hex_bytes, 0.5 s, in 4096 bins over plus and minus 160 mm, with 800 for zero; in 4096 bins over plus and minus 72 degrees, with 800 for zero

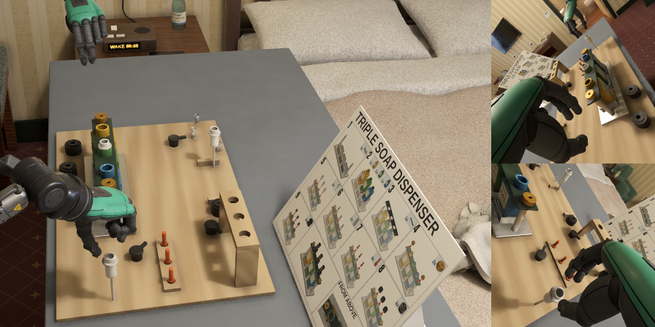R -193 757 870, 5 100 6, 61 -8 79, 31, tips 15 23 125, 24 70 125, 6 70 125, -10 40 66, -22 39 60. L -323 698 1415, 18 95 -24, -35 30 89, 28, tips 15 -25 124, 24 -68 125, 7 -68 125, -10 -40 66, -21 -39 60. Base. Camera 902, 2 56 82, 100 -4 0

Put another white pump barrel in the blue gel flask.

8087F195C800800800B3880680E8008007F38008007F2800800800800800800800800800800800800800B5F800800800800800800800800800800800800800800800800800800
